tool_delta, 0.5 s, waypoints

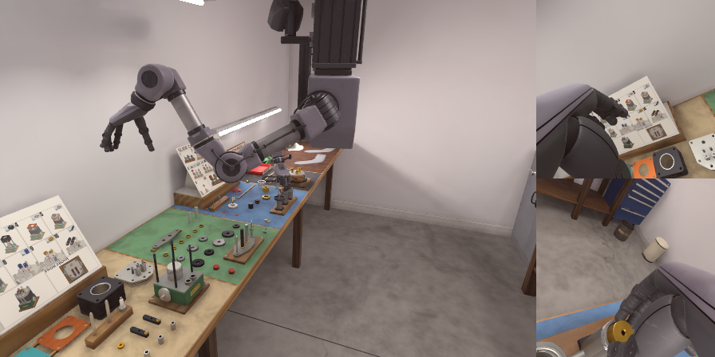R 95 683 1704, 1 100 -1, 31 -1 -95, 22, tips 15 26 125, 22 62 126, 5 63 125, -12 43 56, -28 40 50. L -402 248 938, 0 100 0, 99 0 -13, 96, tips 15 12 123, 26 -105 124, 5 -106 125, -16 -106 122, -40 -102 103. Base. Camera 1618, 0 35 94, 100 0 0

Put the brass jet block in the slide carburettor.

R501501502501500501508t500496500i501505500m500505500r500500500l500499500 L500500501 B501500500
